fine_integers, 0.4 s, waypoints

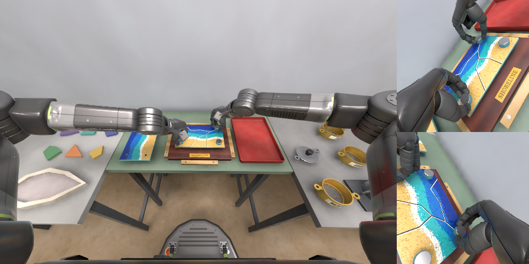R 532 -92 67, -1 0 -100, 85 52 -1, 18, tips 15 29 124, 24 62 126, 6 62 125, -10 41 57, -21 41 52. L 450 79 68, 0 0 -100, -89 45 0, 16, tips 13 -30 124, 24 -61 126, 6 -62 125, -10 -41 57, -22 -41 52. Base. Head 0 46. Camera 91 0 526, 66 0 -75, 0 -100 0
53213,-9170,6709,-15364,-27312,119,1758,1477,2931,12391,2412,6154,12563,615,6224,12487,-964,4124,5696,-2149,4087,5202,45025,7906,6772,-16497,26721,20,1647,1321,-3000,12436,2419,-6141,12569,572,-6155,12484,-963,-4086,5736,-2166,-4127,5205,0,0,0,1,8061

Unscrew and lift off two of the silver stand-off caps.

53242,-9169,6809,-7144,-30580,36,269,1685,4514,11893,2212,5351,12263,615,5503,12179,-1011,4364,5559,-2139,4155,5059,45116,7813,6795,-23315,20977,44,182,1931,-4881,11829,2220,-5139,12223,635,-5514,12238,-1059,-4329,5552,-2153,-4190,5089,-18,-9,-3,-5,8058
